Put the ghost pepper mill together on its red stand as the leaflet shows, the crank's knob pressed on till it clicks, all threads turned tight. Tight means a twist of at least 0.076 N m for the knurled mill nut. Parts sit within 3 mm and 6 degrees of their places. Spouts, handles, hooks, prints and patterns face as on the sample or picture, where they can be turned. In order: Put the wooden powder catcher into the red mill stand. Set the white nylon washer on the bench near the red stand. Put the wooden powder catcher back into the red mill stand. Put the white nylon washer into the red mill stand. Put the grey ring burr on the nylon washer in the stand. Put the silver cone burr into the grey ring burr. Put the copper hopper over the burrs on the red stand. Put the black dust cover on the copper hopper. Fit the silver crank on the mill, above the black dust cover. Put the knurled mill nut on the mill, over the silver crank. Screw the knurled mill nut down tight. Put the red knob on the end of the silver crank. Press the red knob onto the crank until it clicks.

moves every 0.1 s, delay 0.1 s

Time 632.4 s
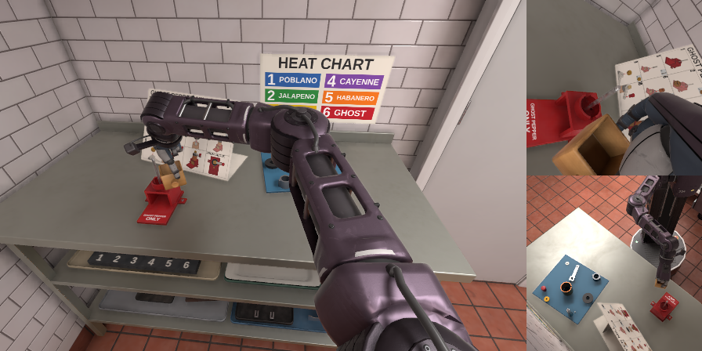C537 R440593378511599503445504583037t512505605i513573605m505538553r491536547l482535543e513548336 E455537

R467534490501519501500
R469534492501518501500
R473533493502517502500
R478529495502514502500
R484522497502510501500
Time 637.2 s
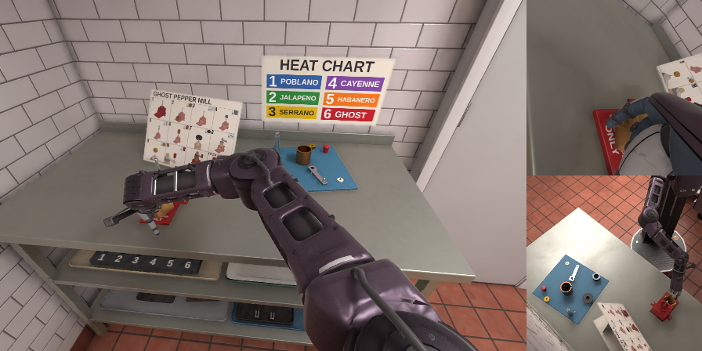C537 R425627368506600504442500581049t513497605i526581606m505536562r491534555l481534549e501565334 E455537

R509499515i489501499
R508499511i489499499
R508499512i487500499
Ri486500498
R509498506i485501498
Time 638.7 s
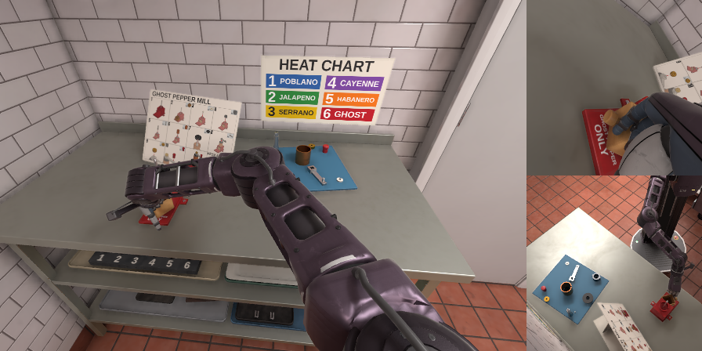C537 R425625369506600504442500581044t513497605i511572606m505536562r491534555l481534549e501564334 E455537

Ri488513496
Ri502511499
Rt500498500i502513499
Rt500495499i501515498
Rt500493499i498515498
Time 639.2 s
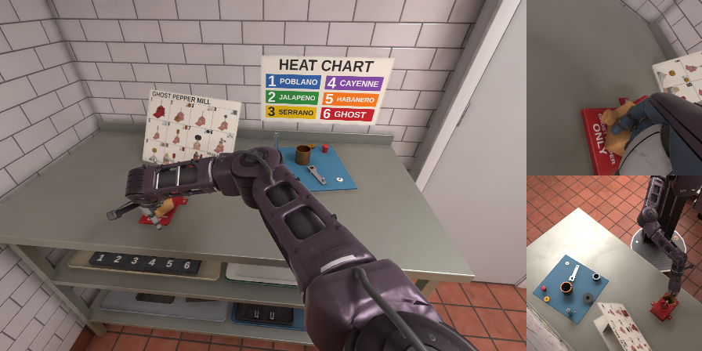C537 R426625369506600504443500582046t513497605i516574607m505536562r491534555l481534549e501564334 E455537

R505500504i494510497
Rt500496499i493505498
hold
Ri491503498
Ri490503498
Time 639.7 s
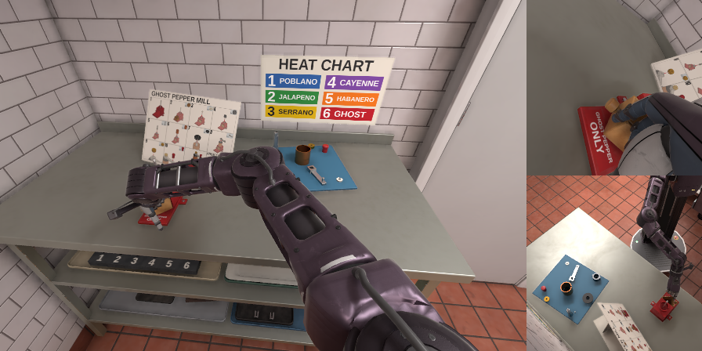C537 R426625369507600504443500582059t513490603i520587605m505536562r491534555l481534549e501564333 E455537

R506497503t500508500i492493498l501499501
R509493503500501501500t500512497i493489493
R517487505500499502500t500512495i493489494
R527480508499497503500t500513487i494489487
R539478513498496505500t500512489i494492490
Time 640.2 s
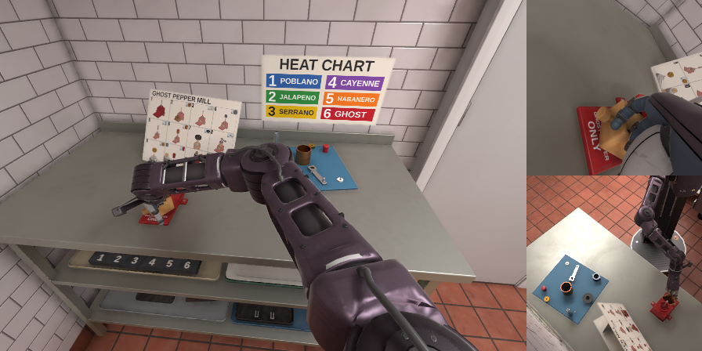C537 R429622369504600504439500580039t513502600i519571600m505536562r491534555l482533550e505562335 E455537

R550480520497494506500t500511492i494496494e556489509
R552486520495490507500t500510497i498495499e559492505
R552488518494489508500t500502499i500495499e556497501
R553492517493488508500t500502499i501493498m500500499r500500499l500500499
R553496517492489507500t501502500i500499500m500501500r500499500l500500501
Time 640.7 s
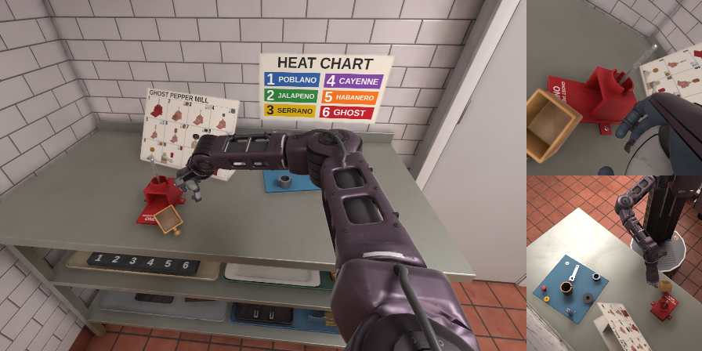C537 R453613378492600496428497569020t513515591i514560591m505536562r491534555l482533550e531557337 E455537

R555500519491490507500m500500501l500500501
R556502519491490507500m500500501r500500501l500500501
R554502518491491506500t500502499i500497499m500500499r500501500l500500499
R552502515490492505500t500501500i500501500m500500499l501500500
R546503511491494505500t500501500i500501500
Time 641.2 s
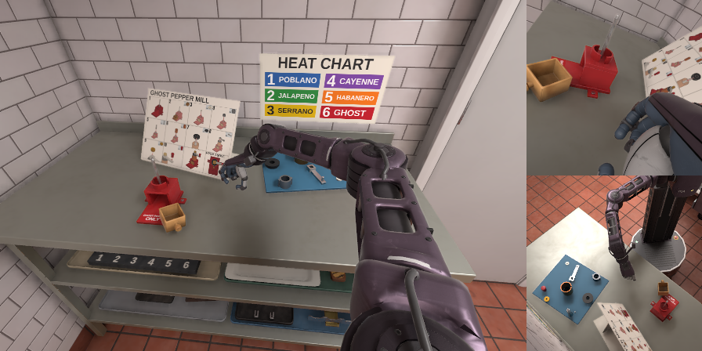C537 R481613388483596478417498556017t514518590i514558591m505537562r491534555l482533550e548562334 E455537

R538503508493496504500m500500501
R527502505495498502500r500499500
R516501502497499500500
R508501499
R502500498499500500500
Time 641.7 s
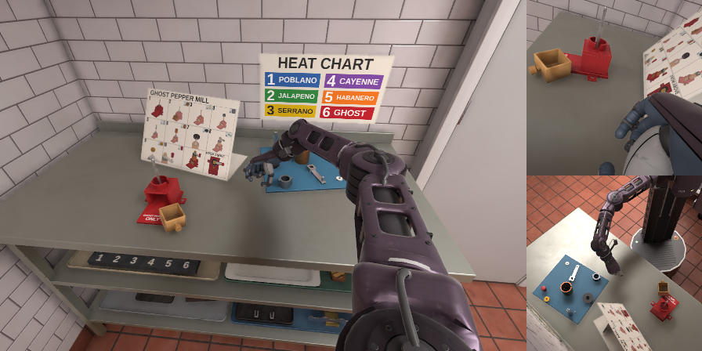C537 R497615391479592467415500552017t514519591i514560591m505537563r491534555l482533550e549565333 E455537

hold
hold
hold
R500499499 B502499497
B509497487
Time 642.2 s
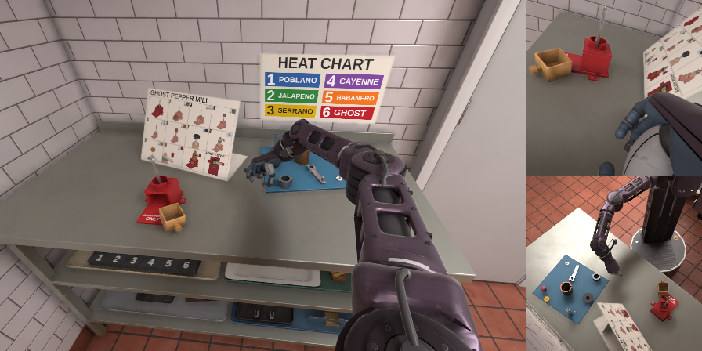C537 R497615391479592467415500553017t514519591i514560591m505537563r492533555l482533550e549566333 E455537

B519493472
B528489458
B536486446
B542484438
B545482432
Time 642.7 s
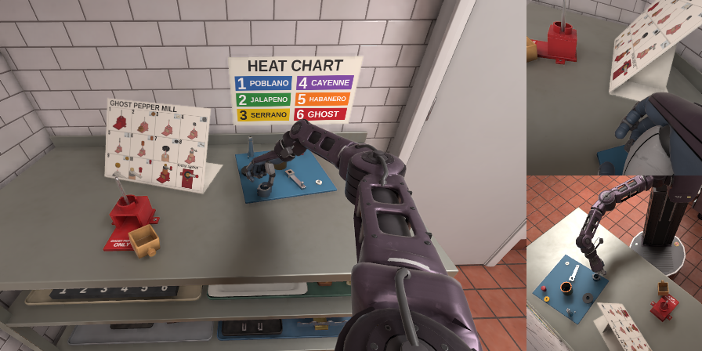C537 R497615391479592467415500553017t514519591i514560591m505537563r492533555l482533550e549566333 E455537

B547480428
B547480428
R500500499 B544482432
B540484438
B534487449
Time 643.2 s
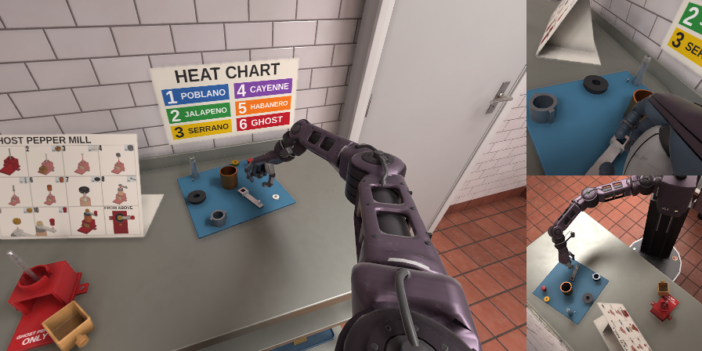C537 R497615391479592466415500553017t514519591i514560591m505537563r492533555l482533550e547566331 E455537

B526490460
B517493474
B508497488
hold
hold
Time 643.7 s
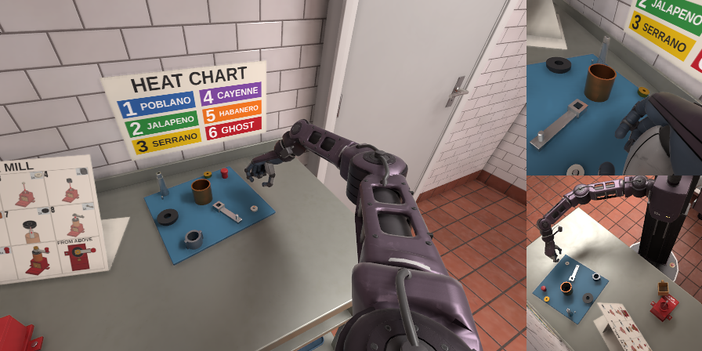C537 R497615390479592466415500553017t514519591i514560591m505537563r492533555l482533550e549565332 E455537

hold
hold
R499504498
R498508496t500503499i500497499m500500499l500500499
R497516493t500501500i500499500m500500499
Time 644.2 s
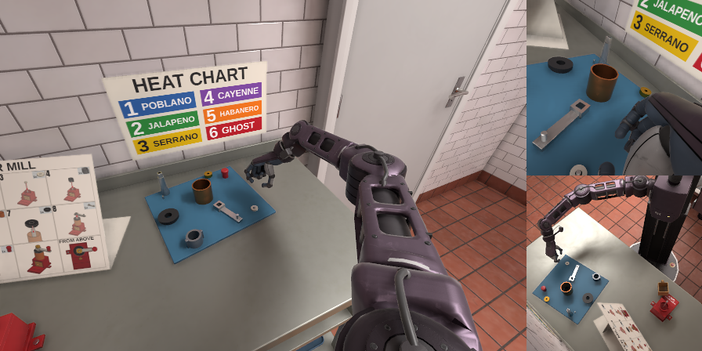C537 R497616390479592466415500552017t514519591i514560591m505537563r492533555l482533550e549566333 E455537

R495524490t500503499i500497499
R495529489t500499500i500500501m500500501
R495529490m500500501l500500501
R496525492
R497519493
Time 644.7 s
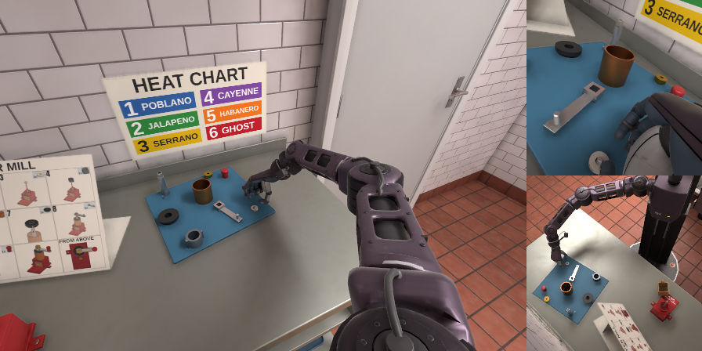C537 R495629386479592466415500553015t514520590i514558592m505537563r491533555l482533550e550571332 E455537

R498512496
R498506497
hold
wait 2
R500499499t501505501i501495500
hold
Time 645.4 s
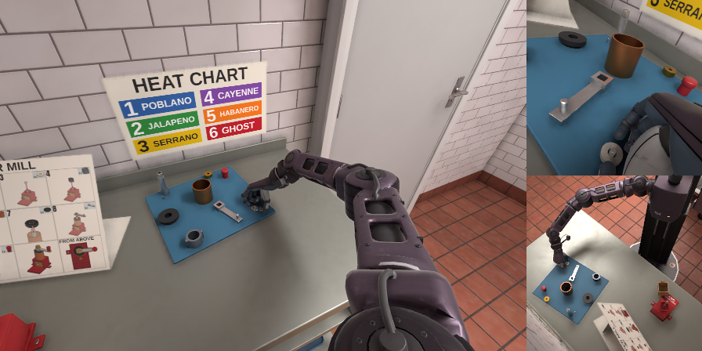C537 R494634385479592467415500553015t514520590i514559592m505537563r491533555l482533550e549574332 E455537

Rt501504500i501494500
Rt500502500i500495500
Rt500497500
Rt499500499i500497498m500500499l500500499
Rt500501498m500500497r500500498l500500498
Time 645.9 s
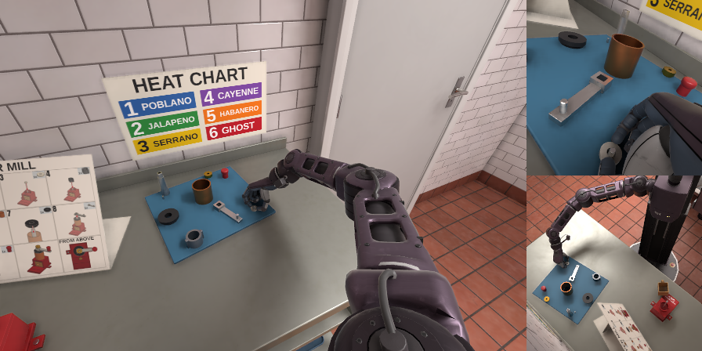C537 R494634385479592467415500553010t515522591i515552592m505537563r491533555l482533550e549574332 E455537

Rt500505498i500497498
R500499499m500500497r500500497l501500498
R500497499t500503499m500500497l501500498
R499493499r500501498
R499488498
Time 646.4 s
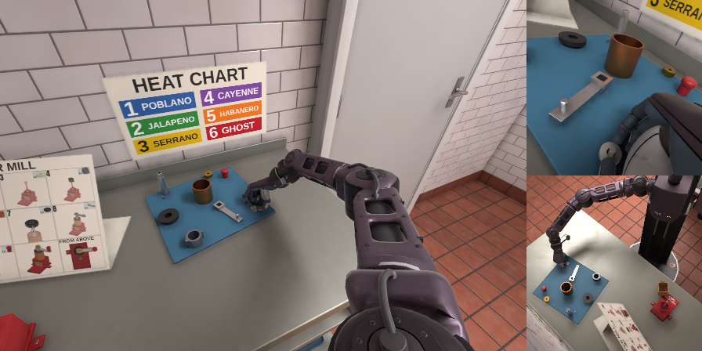C537 R494634385479592467415500552009t514523591i515553592m505537558r492533552l482533547e549573332 E455537

R496484497l500501499
R489479495500499499500
R480475491499498498500
R470474486498497498500e494486504
R463475480497496498500
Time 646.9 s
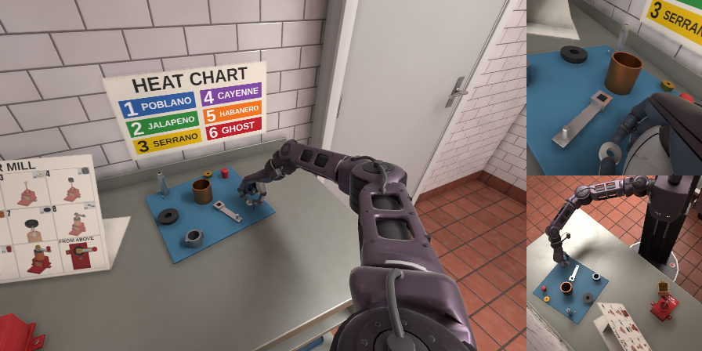C537 R490625384481592466414501551009t514523591i515553592m505537557r492534551l482534546e550569332 E455537

R458476475497496497500
R455478470497495497500
R455480466498495497500
R456482465498495498500
R457483464498495498500e481491504
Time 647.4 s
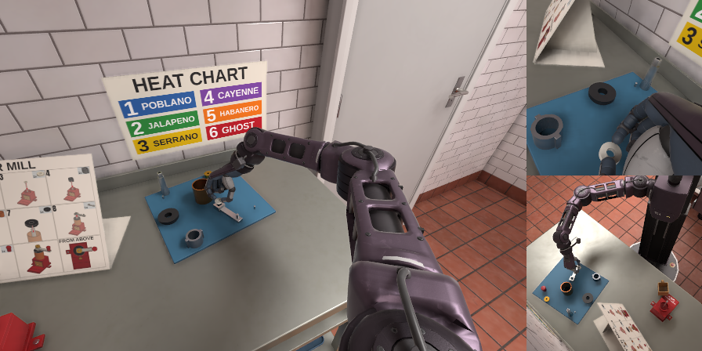C537 R468613370488591460411508544009t514523591i515553592m505537557r492534551l482534546e544564335 E455537

R457483463499495499500r500501499e477491505
R457484463499495499500e475492504
R457485461499494500500e474493503
R458486461500494500500e473492502
R459486461500495501500
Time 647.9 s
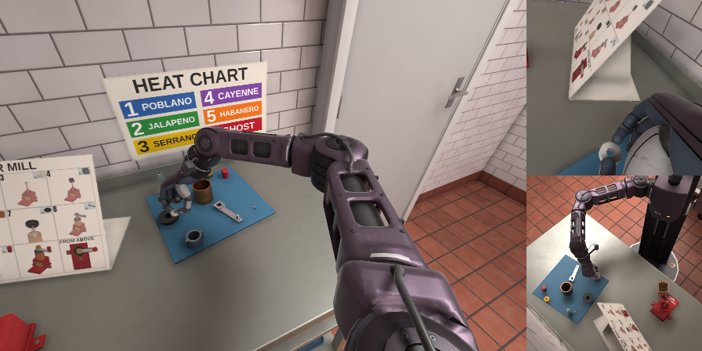C537 R444605350495590457407511534009t514523591i515553592m505537557r492535551l482534546e529559337 E455537

R458486461500495501500
R458487460501495501500
R459488460501495501500
R459488459501495502500e464491494
R458488459501495502500e461489491
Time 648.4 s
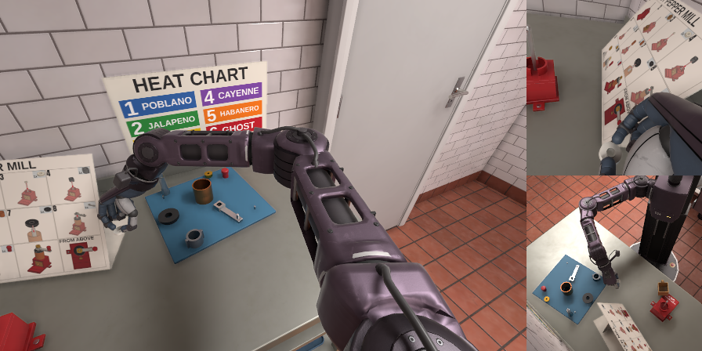C537 R425599332498591458404510527009t514523591i515553592m505537557r492535551l482534546e514556337 E455537

R459490460501495502500
R459490460501495503500
R458490460501495503500
R459492460501496503500
R459494459502496503500e461497478
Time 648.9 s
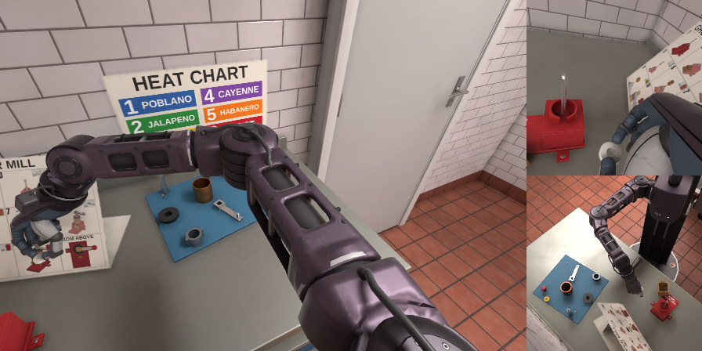C537 R400592309498591459402506517009t514523591i515553592m505537557r492535551l482534546e489552328 E455537

R460496461502496503500e462497475
R464499465501496503500e464499474
R471502471501497503500
R479500480
R488500487
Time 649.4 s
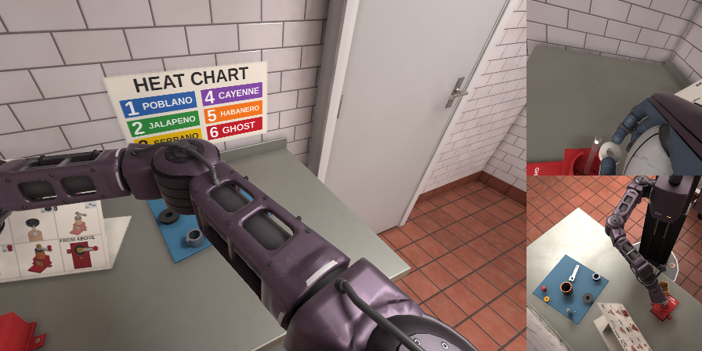C537 R383592293497592461401501510009t514523591i515553592m505537557r492535551l482534546e475552318 E455537

R494501493
hold
hold
hold
hold
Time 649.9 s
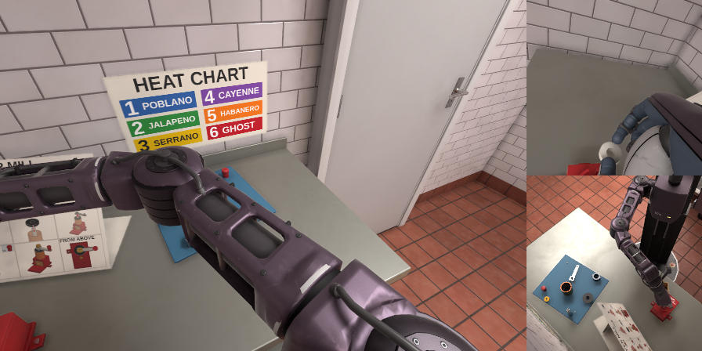C537 R380592290496592461401500510009t514523591i515553592m505537557r492535551l482534546e471553314 E455537

hold
R501499499
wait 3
R500502499
R500504500500500501500
R500505500
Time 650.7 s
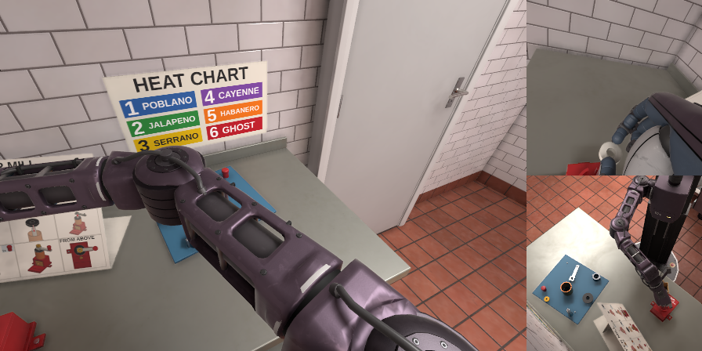C537 R380593290496592461401500510009t514523591i515553592m505537557r492535551l482534546e471553315 E455537

R500506499499500501500
R500512499
R500519499
R500529499
R500535498
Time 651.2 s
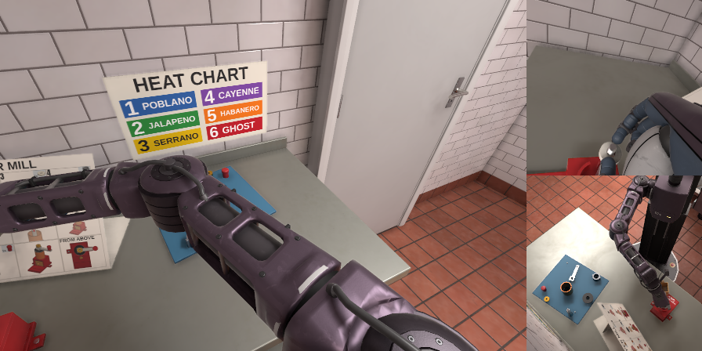C537 R380600291495591460401499510009t514523591i515553592m505537557r492535551l482534546e471557315 E455537

R500535499
R500529499
R501518499e498507498
R501509499
R500503499
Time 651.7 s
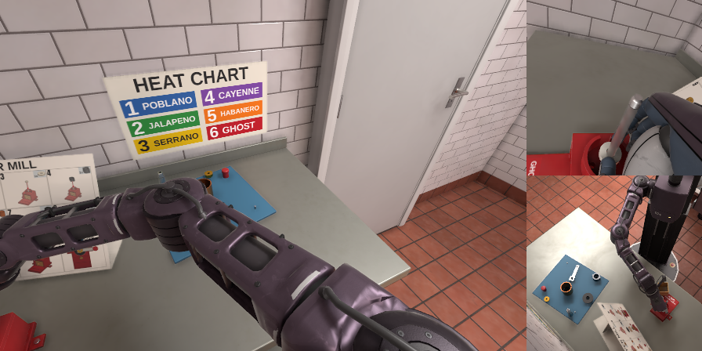C537 R380614290495591460401499510009t514523591i515553592m505537557r492535551l482534546e471566314 E455537

hold
hold
hold
E508504
E532515
E564530
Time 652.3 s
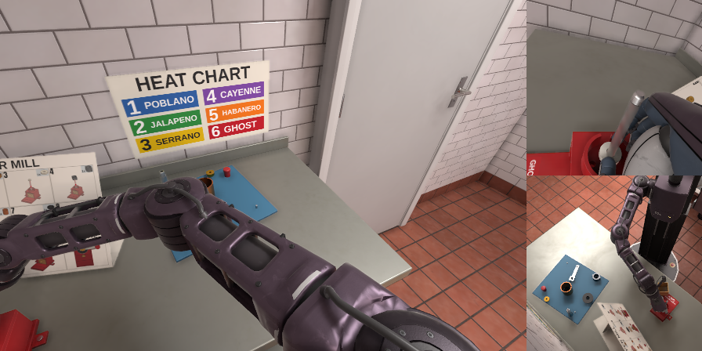C538 R382615295493591460401499514009t514523591i515553592m505537557r492535551l482534546e474566315 E457538

E596545
E616555
E619556
E604549
E574535
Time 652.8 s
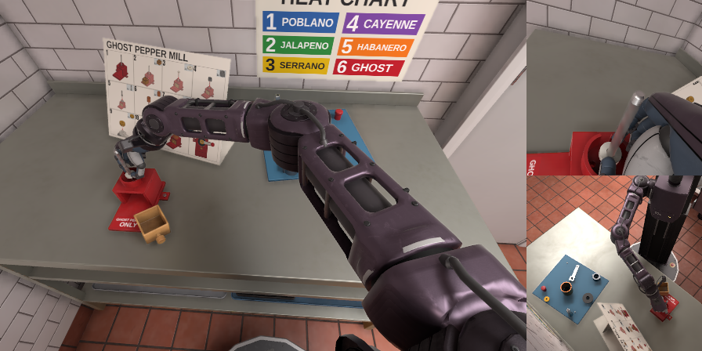C552 R430610348475591469421499561009t514523591i515553592m505537557r492535551l482534546e520561320 E487552

hold
hold
hold
hold
hold
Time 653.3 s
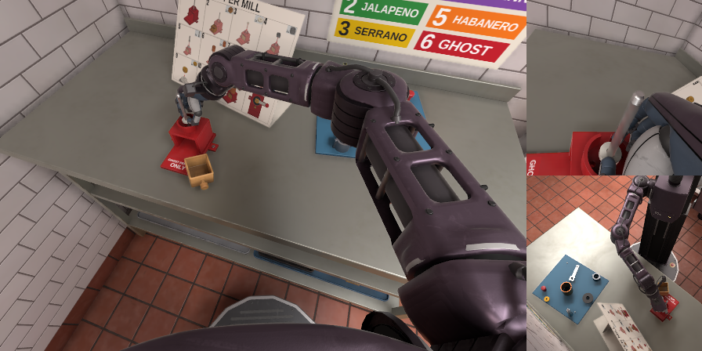C557 R454608361469591474434499575009t514523591i515553592m505537557r492535551l482534546e537559315 E498557

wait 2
R500495499
R500488499
R499477499
R499468498
R499462498
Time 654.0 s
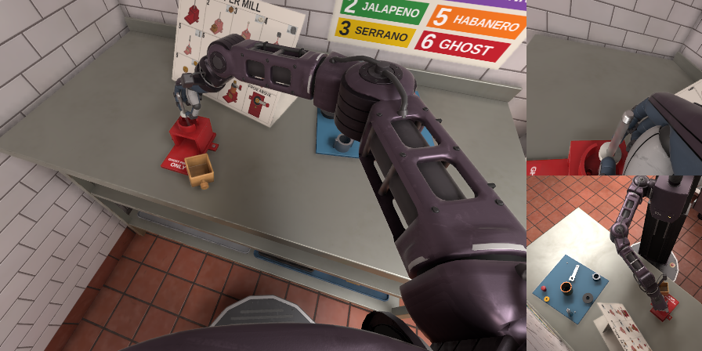C557 R454601361469591474434499575008t514523591i515553592m505537557r492535551l482534546e538557316 E498557

R499461499
R499464499
R500472498
R503481498
R509489497e511490499
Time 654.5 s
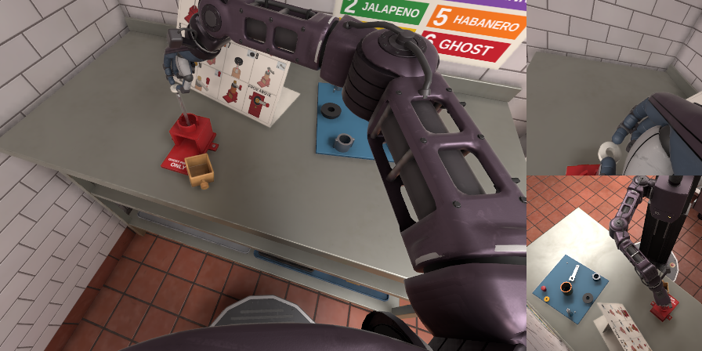C557 R455584360469591474434499575008t514524591i515553592m505537557r492535551l482534546e539547316 E498557

R522496495
R535502492
R544512490
R548523488
R546531487e547514489
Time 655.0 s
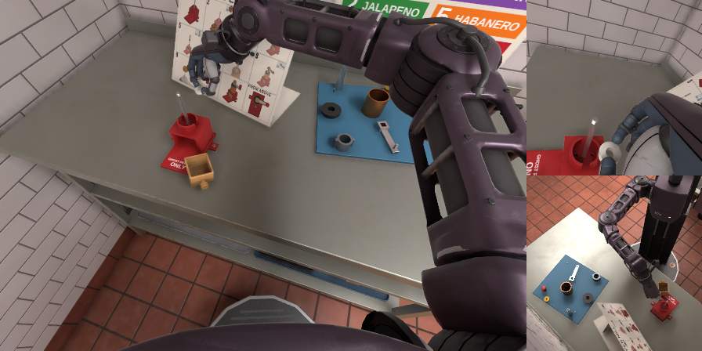C557 R470585357469591475434498575008t514524591i515553592m505537557r492535551l482534546e553545315 E498557

R543536486
R539539485499499500500
R535542486
R531545486
R526547486500500500500e521522486
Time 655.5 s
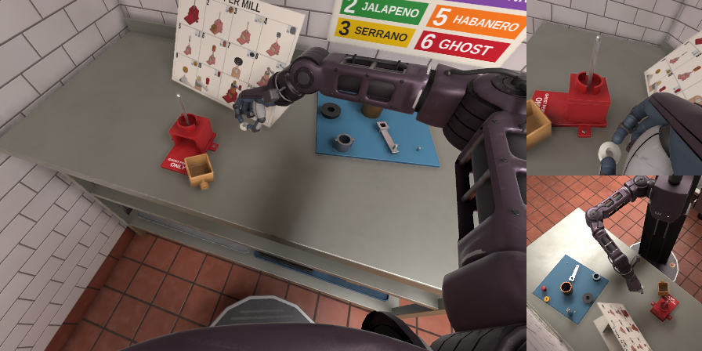C557 R492606350468591474434499575008t514524591i515553592m505537557r492535551l482534546e575556308 E498557

R519545489e513522489
R512539493500500501500e506519493
R505530496e501516496
R501519498
R499512499
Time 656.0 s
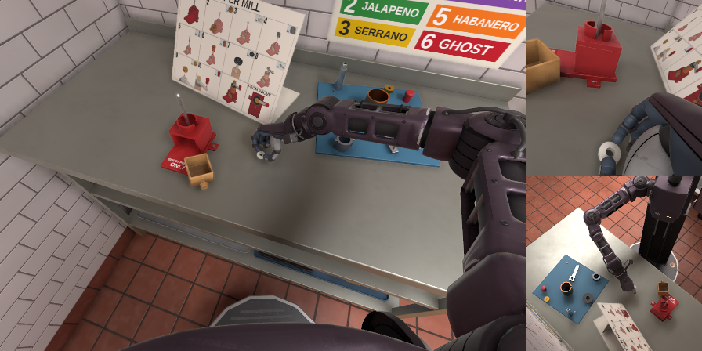C557 R499626346467591474434498575008t514524591i515553592m505537557r492535551l482534546e581566303 E498557

R499507499
hold
hold
hold
hold
